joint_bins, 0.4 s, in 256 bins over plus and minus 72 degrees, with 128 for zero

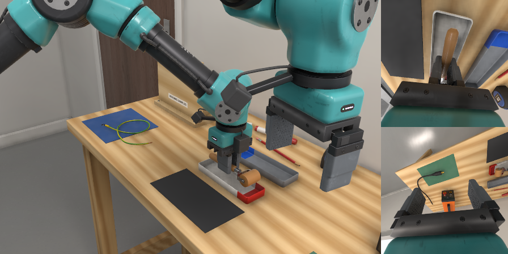R joints -9 20 94 -21 70 17, 589 -305 286, 0 0 -100, 0 100 0, 94. L joints -20 54 84 -24 52 -42, 699 44 45, -1 0 -100, 98 19 -1, 15. Camera 279 -610 535, 39 80 -45, 90 -44 0

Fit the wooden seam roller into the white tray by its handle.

128 128 128 128 128 128 255 129 129 130 127 125 129 0
